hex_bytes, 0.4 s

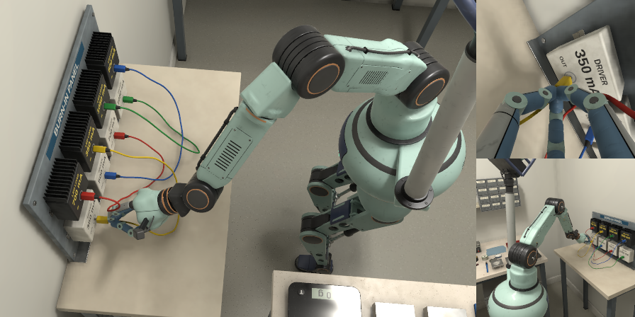R -248 1061 446, -83 55 -5, -33 -42 84, 0, tips 0 -5 146, 4 4 145, -6 4 146. Base. Camera 1147, 3 86 50, 100 -4 0

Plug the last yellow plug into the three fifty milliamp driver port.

80681A81F6B494683094D80082F7AC7D27EB77F82E7E477F800800800
